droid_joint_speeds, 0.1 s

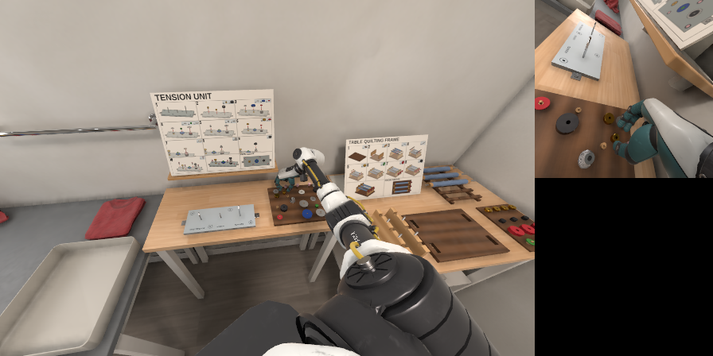R joints 30 42 63 66 -75 -55, 508 -497 852, 0 0 -100, 82 58 0, 24, tips 15 27 125, 24 66 125, 7 66 125, -10 40 66, -21 39 60. Torso joints 375. Base. Head -37 41. Camera 69 -56 1483, 59 -45 -67, -60 -80 1

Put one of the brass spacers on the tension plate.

[0.04, -0.06, -0.17, -0.03, 0.06, -0.13, 0.76, 0.000, 0.000, 0.000, 0.000, 0.000, 0.000, 0.000, 0.000, 0.000, 0.000, 0.000, 0.000, 0.000, 0.000, 0.000, 0.000, 0.000, 0.000, 0.00, 0.00, 0.00]
